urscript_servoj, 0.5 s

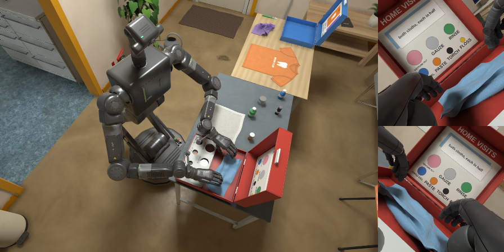R joints 34 33 -51 93 -163 24 -150, 572 -88 809, 45 27 -85, 74 43 52, 63, tips 15 11 124, 21 89 125, 4 89 126, -12 90 122, -27 90 109. L joints 42 29 -72 99 -19 -67 83, 549 87 802, 50 1 -87, -87 -2 -50, 68, tips 15 -6 124, 21 -89 125, 4 -89 125, -13 -90 121, -27 -91 109. Torso joints 291. Base. Camera 657 -475 1949, -30 43 -85, 78 62 3
servoj([0.5893, 0.5802, -0.8850, 1.6150, -2.8483, 0.4236, -2.6195]) # right
rq_move(88) # right
set_thumb([0.015, 0.011, 0.124]) # right
set_index([0.021, 0.089, 0.125]) # right
set_middle([0.004, 0.089, 0.126]) # right
set_ring([-0.012, 0.090, 0.122]) # right
set_little([-0.027, 0.090, 0.109]) # right
servoj([0.7409, 0.5002, -1.2634, 1.7331, -0.3398, -1.1705, 1.4431]) # left
rq_move(74) # left
set_thumb([0.015, -0.006, 0.124]) # left
set_index([0.021, -0.089, 0.125]) # left
set_middle([0.004, -0.089, 0.125]) # left
set_ring([-0.013, -0.090, 0.121]) # left
set_little([-0.027, -0.091, 0.109]) # left
set_torso([0.291])
set_base([0.000, 0.000, 0.0000])

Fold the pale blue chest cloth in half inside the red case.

servoj([0.6419, 0.6260, -0.8852, 1.7167, -2.7950, 0.5243, -2.6045]) # right
rq_move(47) # right
set_thumb([0.016, -0.002, 0.124]) # right
set_index([0.021, 0.090, 0.125]) # right
set_ring([-0.013, 0.090, 0.122]) # right
set_little([-0.028, 0.091, 0.109]) # right
servoj([0.7821, 0.5184, -1.2201, 1.8348, -0.2578, -1.2466, 1.3574]) # left
rq_move(66) # left
set_thumb([0.015, -0.004, 0.124]) # left
set_ring([-0.013, -0.089, 0.122]) # left
set_base([0.000, 0.000, -0.0006])
